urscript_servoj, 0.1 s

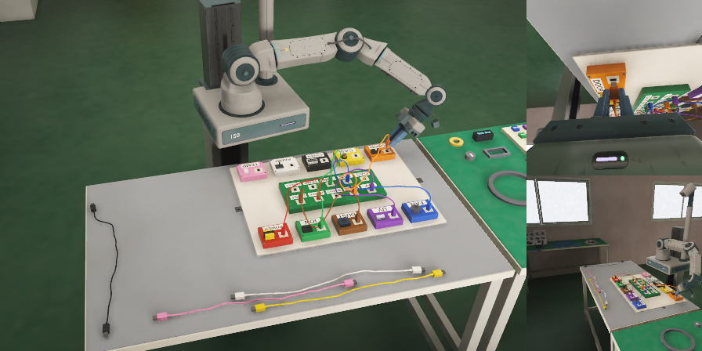R joints -85 82 -51 55 -147 -96 -36, 325 473 71, -9 -63 -77, 99 -14 0, 15. Torso joints 592. Base. Camera 1718 -582 1241, -73 29 -62, 37 93 0
servoj([-1.4872, 1.4245, -0.8859, 0.9537, -2.5620, -1.6769, -0.6364])
rq_move(219)
set_torso([0.592])
set_base([0.000, 0.000, 0.0000])

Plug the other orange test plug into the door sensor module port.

servoj([-1.4864, 1.4333, -0.8827, 0.9531, -2.5580, -1.6685, -0.6334])
rq_move(255)
set_base([0.000, 0.000, 0.0003])
